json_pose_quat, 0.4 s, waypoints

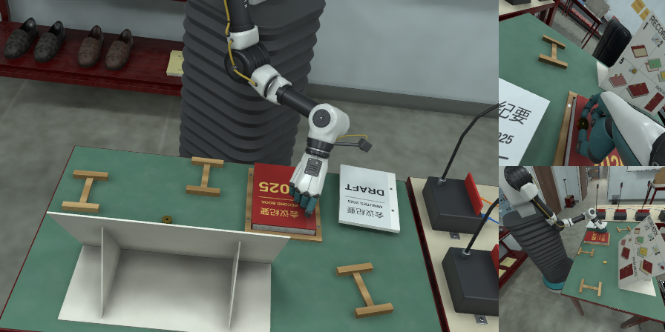R 484 -330 25, 1 0 -100, 41 -91 1, 10, tips 11 30 106, 19 64 108, 7 45 63, -10 42 57, -22 42 51. Base. Camera 941 -1207 991, -45 60 -66, 74 67 11
{"arm": {"position": [0.484, -0.330, 0.025], "rotation": [0.002, 0.978, 0.207, 0.004], "gripper": 0.010, "thumb": [0.011, 0.030, 0.106], "index": [0.019, 0.064, 0.108], "middle": [0.007, 0.045, 0.063], "ring": [-0.010, 0.042, 0.057], "little": [-0.022, 0.042, 0.051]}, "base": [0.000, 0.000, 0.000]}

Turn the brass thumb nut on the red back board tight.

{"arm": {"position": [0.482, -0.331, 0.023], "rotation": [0.002, 0.979, 0.203, 0.001], "gripper": 0.015, "thumb": [0.011, 0.025, 0.107], "index": [0.019, 0.068, 0.108], "ring": [-0.010, 0.041, 0.057], "little": [-0.021, 0.041, 0.052]}}
